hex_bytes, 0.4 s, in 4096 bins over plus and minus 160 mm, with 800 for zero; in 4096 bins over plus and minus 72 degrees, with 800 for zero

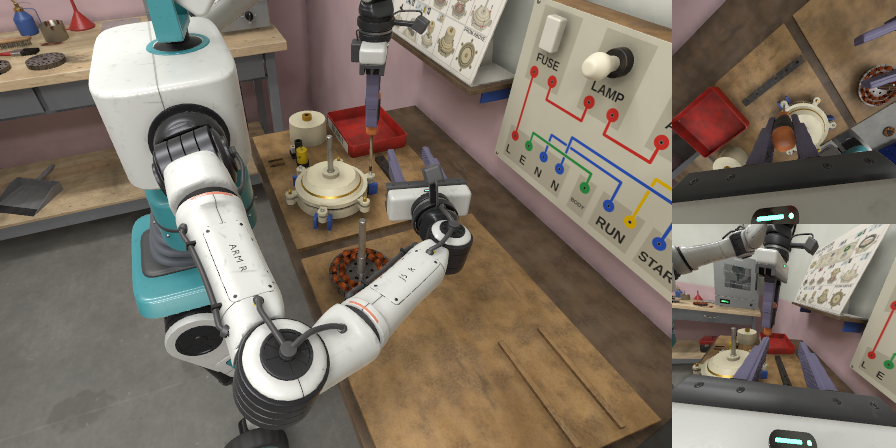R 128 439 674, -7 6 100, 100 -1 7, 55. L 68 437 828, 0 100 1, -15 1 -99, 29. Base. Camera 649, -2 67 74, 100 2 0

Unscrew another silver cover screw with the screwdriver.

80080080080080080092D8027F47FF7F980AD20FFF800800800
